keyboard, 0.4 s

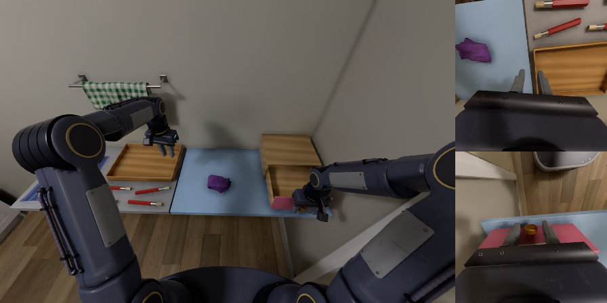R 291 643 313, 0 100 4, -100 0 3, 46. L -251 531 509, 1 100 0, -98 1 21, 26. Base. Camera 1483, 0 71 70, 100 0 0

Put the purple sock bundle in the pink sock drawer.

R> a30 r48 w3 q5
